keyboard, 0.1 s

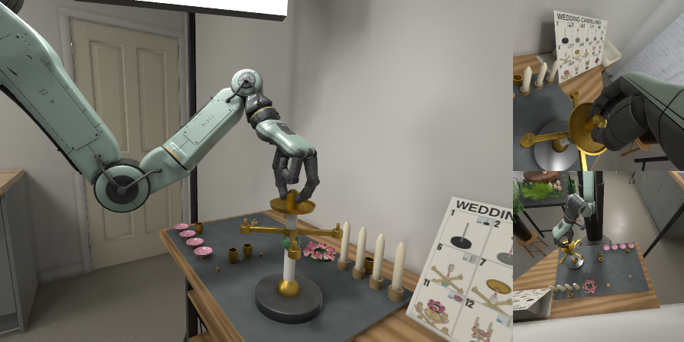R 85 151 579, 0 100 0, 77 0 -64, 18, tips 12 38 147, 32 74 149, 9 78 150, -13 52 68. Base. Camera 1277, 0 18 98, 100 -3 0

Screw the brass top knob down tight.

> r1 x14 thumb -8 -16 6 index 2 5 2 middle 1 9 4
